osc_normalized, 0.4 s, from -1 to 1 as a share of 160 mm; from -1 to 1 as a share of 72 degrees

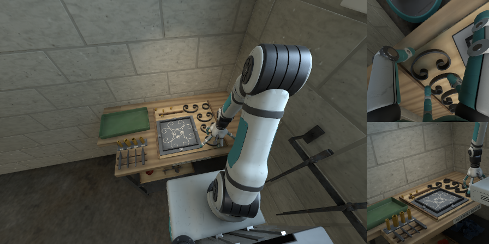R 420 -117 78, 5 -1 -100, 100 6 5, 97, tips 0 -56 147, 113 -37 129, 34 46 147, -34 46 147, -113 -37 129. Base. Camera 15 172 855, 59 -11 -80, -18 -98 0

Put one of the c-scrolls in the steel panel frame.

[-0.055, -0.029, -0.043, 0.012, 0.029, -0.028, -0.23, 0.000, 0.000, 0.000, 0.000, 0.000, 0.000, 0.000, 0.000, 0.000, 0.000, 0.000, 0.000, 0.000, 0.000, 0.000, 0.000, 0.000, 0.000]
